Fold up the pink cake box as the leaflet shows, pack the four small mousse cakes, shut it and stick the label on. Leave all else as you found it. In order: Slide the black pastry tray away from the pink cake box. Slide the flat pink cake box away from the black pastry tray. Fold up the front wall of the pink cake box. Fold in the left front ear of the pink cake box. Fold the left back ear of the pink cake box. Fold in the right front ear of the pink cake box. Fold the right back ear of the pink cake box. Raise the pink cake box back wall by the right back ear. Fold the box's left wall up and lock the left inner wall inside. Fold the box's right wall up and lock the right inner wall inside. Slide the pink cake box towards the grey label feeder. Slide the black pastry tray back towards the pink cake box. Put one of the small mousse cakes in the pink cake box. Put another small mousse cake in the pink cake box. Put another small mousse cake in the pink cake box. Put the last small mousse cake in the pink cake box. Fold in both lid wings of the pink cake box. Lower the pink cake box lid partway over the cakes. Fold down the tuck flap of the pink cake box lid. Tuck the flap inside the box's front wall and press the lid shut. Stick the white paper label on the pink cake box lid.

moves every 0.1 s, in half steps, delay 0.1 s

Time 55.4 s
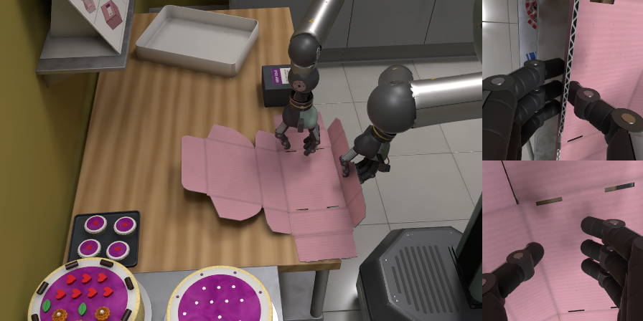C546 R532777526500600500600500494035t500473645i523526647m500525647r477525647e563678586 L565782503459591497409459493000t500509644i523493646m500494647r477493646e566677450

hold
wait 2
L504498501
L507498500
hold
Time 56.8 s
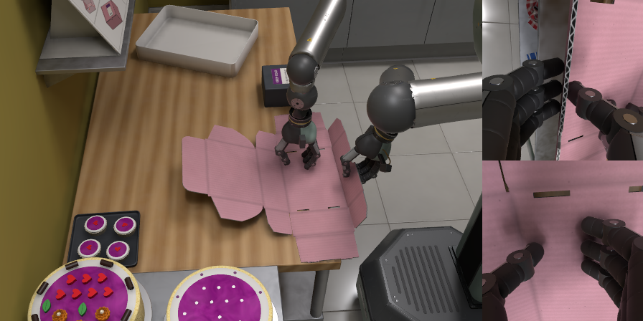C546 R532789522501600500600499509035t500473645i523526647m500525647r477525647e563683579 L566782503459591497409459493001t500511645i523492646m500492647r477492647e566677451

R503524500500500503500i500499500 Lt500505500i500495500m500495500r500495500
Lt500510500i500491500m500490499r500491500
R502524501 Lt500512500i500488500m500488499r500489500
Lt500513500i500487500m500487500r500488500
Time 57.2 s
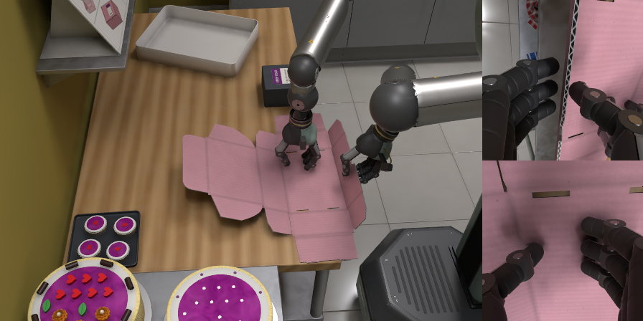C546 R532789522500600500600500509035t500473645i523525646m500525646r477525646e563684578 L566782503459591497409459493013t500517645i523486646m500486647r477486646e566677451

Rt500501500 Lt500508500r500491500
Rr500501501
L498498499
L496498499
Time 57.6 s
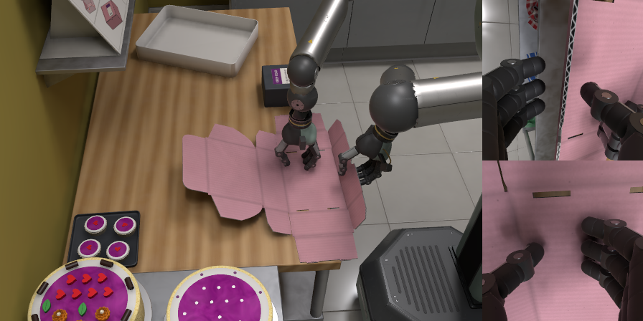C546 R532789522501600500600499509035t500473645i523526646m500525646r477525646e563684578 L566782503459591497409459493033t500527645i523475646m500475647r477476647e566677450

hold
Rt500501500i500498501m500500501
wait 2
L495464476501500481500
L493432455503502465500e509428395
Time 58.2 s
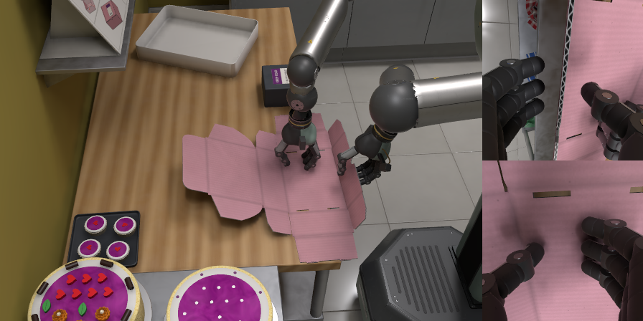C546 R532789522501600500600499509035t500473645i523526646m500525646r477525646e563684578 L566782503459591497409459492034t500527645i523475646m500475647r477475647e566677450

L504434444506504467500e522438385
Ri500497501 L521456436510504475500e534468381
Rr500500501 L543486427515502489500e550498370
L562512421520500500500e567522361
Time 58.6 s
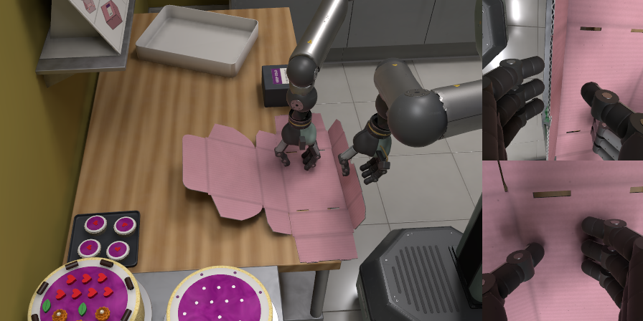C546 R532789522501600500600499509035t500473645i523526647m500525646r477525646e563684578 L567769491480598501402480493034t500527645i523475646m500475647r477475647e570666426

Rm500500501 L568520421520500502500
L565524424519500504500
L540540448523498512500
L509554474526494522500
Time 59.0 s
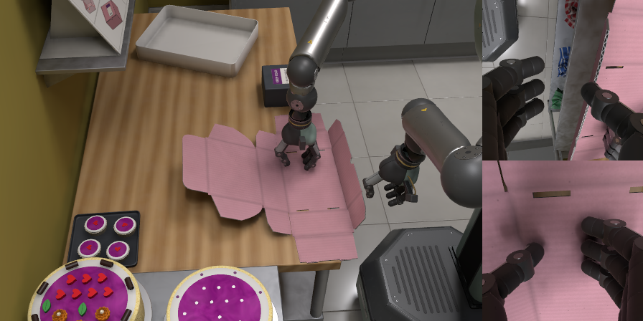C546 R532789522501600501600499509035t500473645i523526647m500525646r477525646e563684578 L581773475479596516402480491034t500527645i523475646m500475647r477475647e589672396

Ri500497500 L486560485524492525500
Rt500502500 L473560493520492527500
L465552494518492526500
Rr500501502 L454526496511494518500
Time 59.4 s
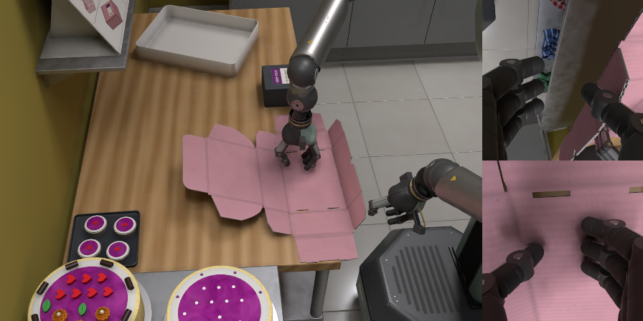C546 R532789522501600501600499509035t500473645i523525647m500525646r477525646e563685578 L580785471462587530408466481034t500527645i523475646m500475647r477475647e614686379

L443498501
L440482511500500503500
L449478520493500500500
L465476531479502495500e408480552
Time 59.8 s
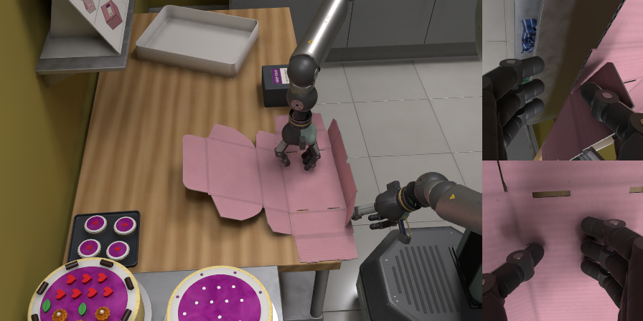C546 R532789522501600500600499509035t500473645i523526647m500525647r477525646e563685578 L569787470454583533411460477034t500527645i523475646m500475647r477475647e615688379

Rt500502500m500501501 L477476542466502493500t500500501e357466594
Ri500497500 L482478546461504492500t500501501e339452633
L486480547460506491500
Ri500496500 L488482543462512487500
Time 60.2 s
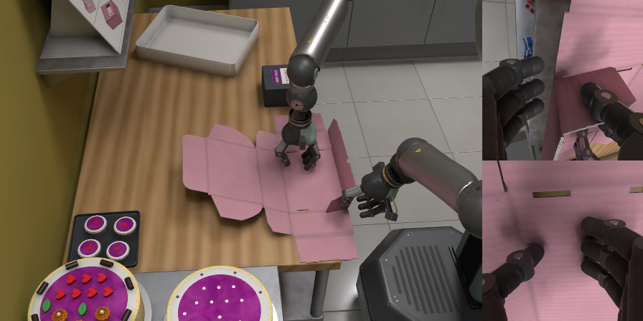C546 R532789522501600500600499509034t500473645i523526647m500525647r477525647e563684578 L564782478459590517409461487033t500526645i523475646m500475647r477475647e589682397

Rr500501501 L489486542467526481500
L493490534474536478500
L496494529480542480500
L500498524482548484500
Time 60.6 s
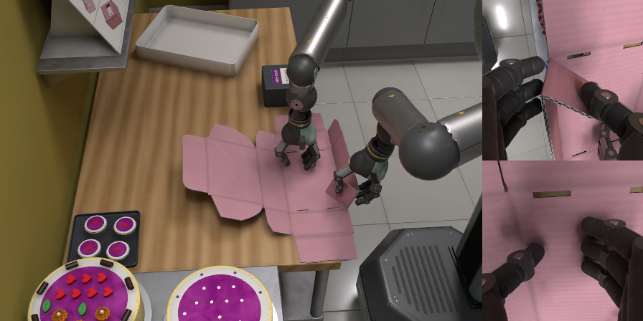C546 R532789522501600500600499509034t500473645i523526647m500525647r477525647e563684578 L562780486471596501405471512034t500527645i523475646m500475647r477475647e573676421

L500500517485552489500
L501500516489554492500i500502500
L500500517490552490500i500505500e492484521
L500500517493540493500i500507499
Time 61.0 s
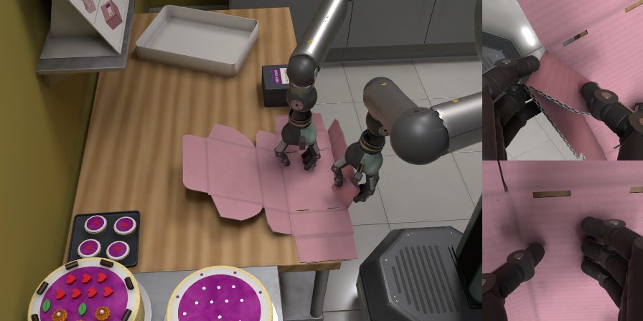C546 R532789522501600500600499509034t500473645i523525647m500525647r477525647e563684578 L563780489480598499415483549034t500527645i523470647m500475647r477475647e571673427

Rr500502502 L499500512497520498500i500509499
Li500512498
Lt500501499i500514497
Ri500496500 Li500516497
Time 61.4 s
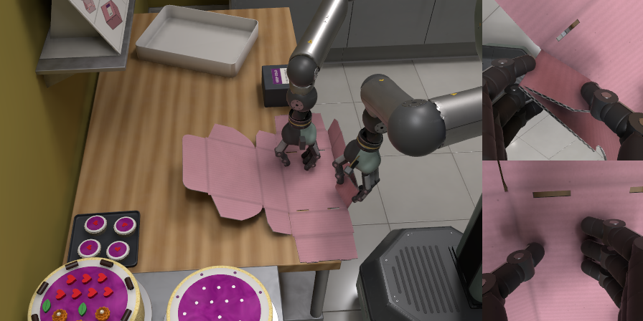C546 R532789522501600500600499509034t500473645i523525647m500525647r477525647e563684578 L563780491483599498425488565034t500527645i523467648m500475647r477475647e570671429

Lt500500499i500517496
L499500509i500509498m500501500
Lt500495499i500506498m500503499r500502499
L499500504505490504500t500492498m500504499r500504499
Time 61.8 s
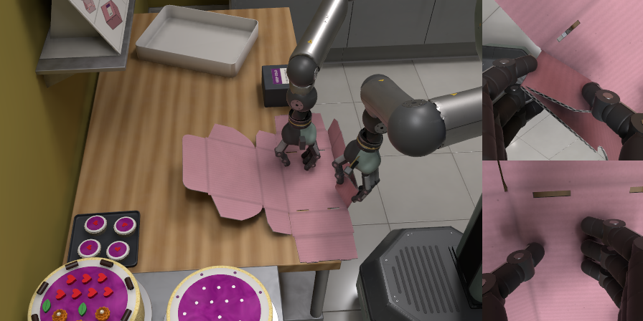C546 R532789522501600500600499509034t500473645i523525647m500525647r477525647e563684578 L563780490483599498425488565035t500528645i523468648m500475647r477475647e570671429

L502500497509470509500t500490498i500509498m500505499r500505499
L504500488512456511500i500508498
L505500484512452514500t500496499i500507499m500504499
L504498481512452514500t500500501i500504500m500502500
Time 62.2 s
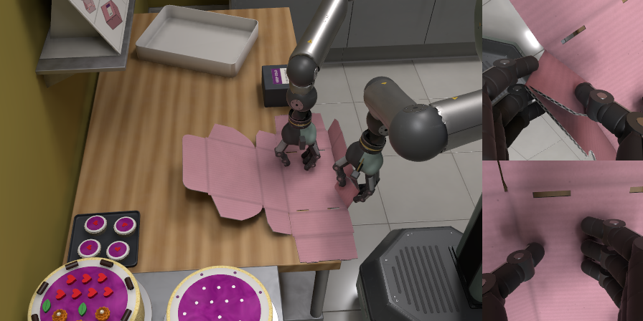C546 R532789522501600500600499509034t500473645i523525647m500525647r477525647e563684578 L563780489478598499415482549024t500520643i523471646m500478646r477479646e571673427

Rr500502501 L502500480512452514500
L504500471512458514500t500502501
L508500461509466514500r500500501
Ri500495500 L510498453509470514500e519502464
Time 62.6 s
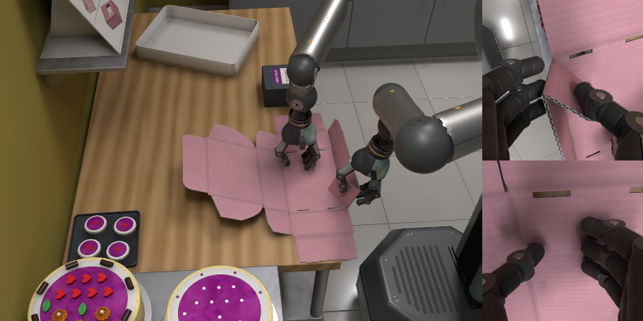C546 R532789522501600500600499509034t500473645i523525647m500525647r477525647e563684578 L563779484469595499406469516023t500521644i523475646m500479646r477480645e573676422

L512494452508474513500t500504501m500496500r500496501
L516478457506482509500t500506501m500495500r500495500
L521454464504492505500r500496500
L519452474500498503500
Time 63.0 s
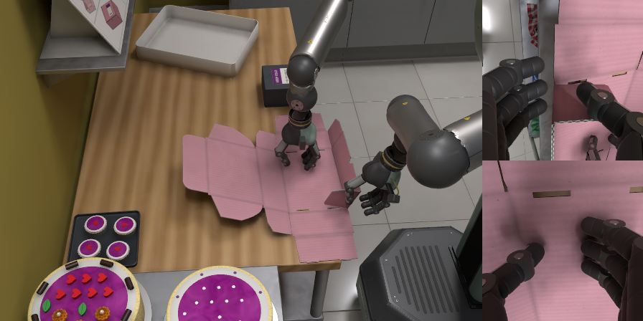C546 R532789522501600500600499509034t500473645i523525647m500525647r477525646e563684578 L566777474460592498408460496028t500523645i523475646m500477646r477477646e577675414

Rr500503501 L510476490
Ri500495499
hold
Rr500503502
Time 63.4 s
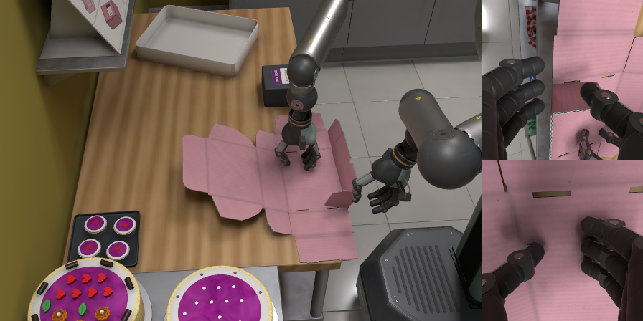C546 R532789522501600500600499509034t500473645i523525647m500525647r477525646e563684578 L569771471459591498409459494033t500526645i523475646m500475646r477475646e578671410

Ri500501500r500502502
Ri500503501 L502500501
Ri500504501
hold
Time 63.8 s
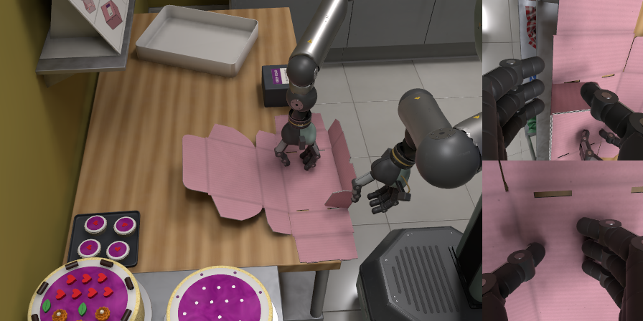C546 R532789522501600500600499509035t500474645i523522646m500526646r477526646e563684579 L569771471459591498409459495034t500527645i523475646m500475646r477475646e578671411

Rt500500501r500501502
Rt500500501i500504500m500499501
Rt500499500i500504501
L494502498500498497500t500502500i500498500m500498500r500498500
L465502480501498481500t500506500i500495500m500494500r500494500
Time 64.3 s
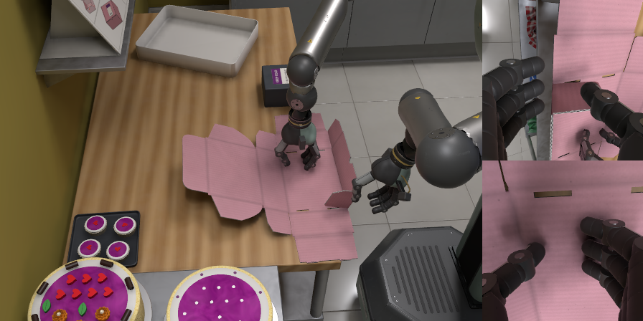C546 R532789522501600500600499509034t500474645i523525646m500526646r477526647e563684579 L569771471459591498409459495034t500527645i523475646m500475646r477475646e578671411

Ri500503501 L432502461501500464500t500509500i500491500m500491500r500491500
L414500452503500458500t500511500i500489500m500490500r500489500
L407500455505500459500m500492500e505482494
L407504465503500465500e484490523
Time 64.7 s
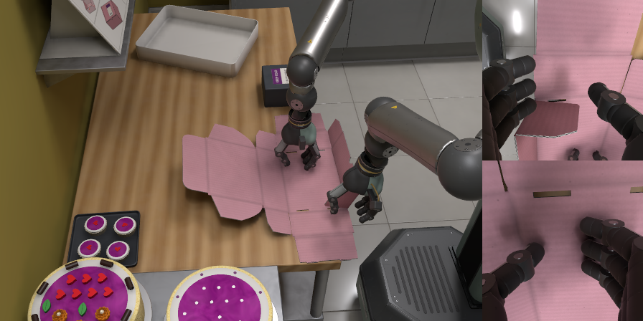C546 R532789522501600500600499509035t500473645i523524646m500525646r477525646e563684579 L557772464480598498402480494049t500534645i523467646m500467646r477467646e584668402

L407510475502500470500m500498500e467502543
Ri500504501 L407520482503500475500e457510560
L405526488501500481500
Rm500499502 L404530492501500486500
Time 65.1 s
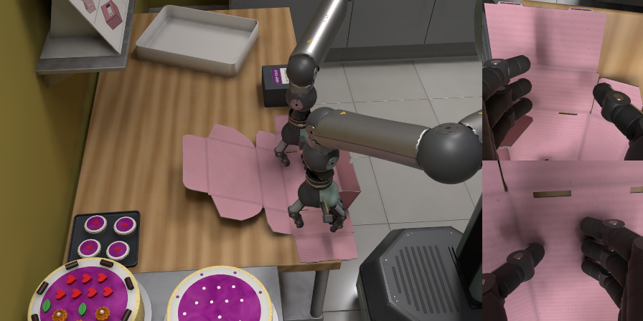C546 R532789522501600500600499509035t500473645i523525646m500525646r477525647e563684579 L534775457506600501400506494058t500539645i523462646m500463646r477463646e578668410

L411532497499500487500e452526614
L427532502
L449530510498498499500
L472530514500498500500
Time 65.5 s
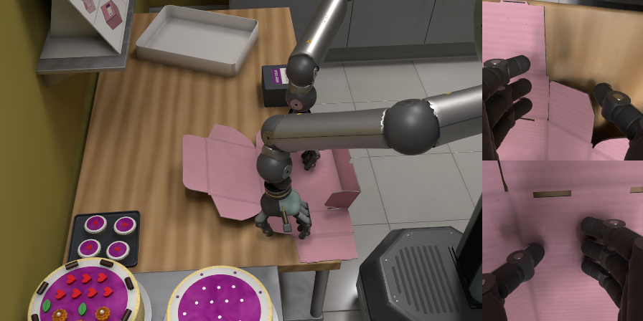C546 R532789522501600500600499509034t500473645i523525647m500525647r477525647e563684579 L517782458514599501401514494058t500539645i523462646m500463646r477463646e569673432

Rm500499501 L485528521
Rt500500501 L494520528
L504510535499500502500
L515504531499500504500
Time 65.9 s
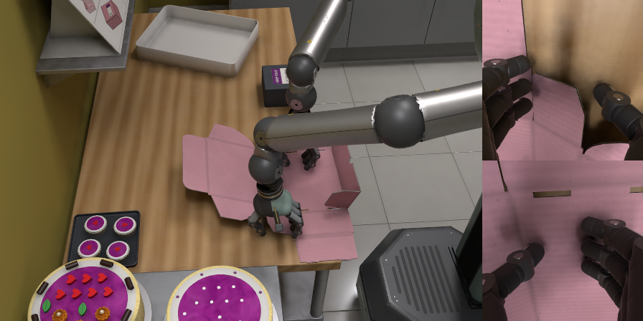C546 R532789522501600500600499509034t500473645i523526647m500525647r477525647e563684578 L515787463514599501401514494058t500539645i523462646m500463646r477463646e567679442

L525502523500500507500
L532490513500500507500
Rt500499500 L536476509500500507500
Ri500502501 L538468513500500507500
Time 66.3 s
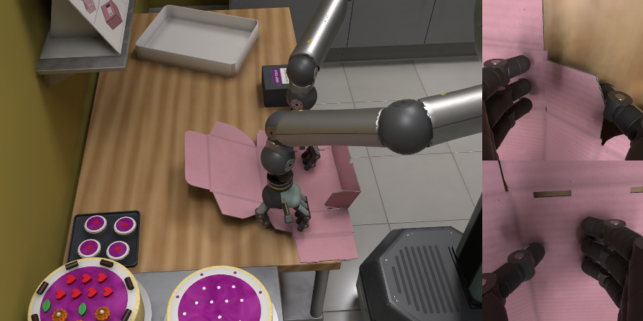C546 R532789522501600500600499509034t500474645i523526647m500525647r477525647e563684579 L520786467509600500401509494061t500542645i523462646m500463646r477463646e568677436

Rr500501501 L536466519501500506500
L527468532t500496500
L516472546t500495500
L503482557498502499500
